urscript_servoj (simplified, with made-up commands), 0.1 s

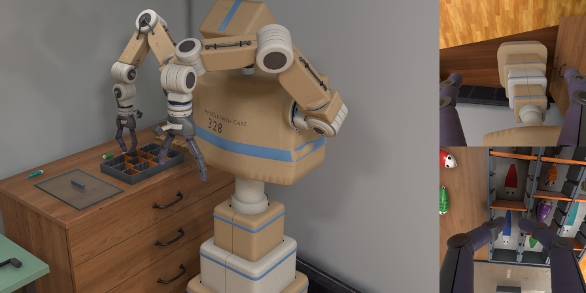R joints 33 134 -84 132 -34 3 -1, 64 -550 69, 3 0 -100, -6 100 0, 13, tips 0 -15 146, 0 14 147. L joints 143 -5 -125 77 -63 58 -100, 401 81 294, 0 0 -100, 0 -100 0, 126, tips 0 75 146, 0 -74 147. Torso joints 462. Base. Camera 1275 950 856, -71 -60 -38, -65 76 0
right: servoj([0.5762, 2.3324, -1.4599, 2.3055, -0.5945, 0.0588, -0.0118])
right: rq_move(230)
right: set_thumb([0.000, -0.015, 0.146])
right: set_index([0.000, 0.014, 0.147])
left: servoj([2.4888, -0.0952, -2.1896, 1.3413, -1.1034, 1.0145, -1.7477])
left: rq_move(0)
left: set_thumb([0.000, 0.075, 0.146])
left: set_index([0.000, -0.074, 0.147])
set_torso([0.462])
set_base([0.000, 0.000, 0.0000])

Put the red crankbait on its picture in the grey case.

right: servoj([0.5590, 2.3285, -1.4366, 2.2757, -0.6232, 0.0839, 0.1243])
right: rq_move(219)
right: set_thumb([0.000, -0.018, 0.146])
right: set_index([0.000, 0.017, 0.147])
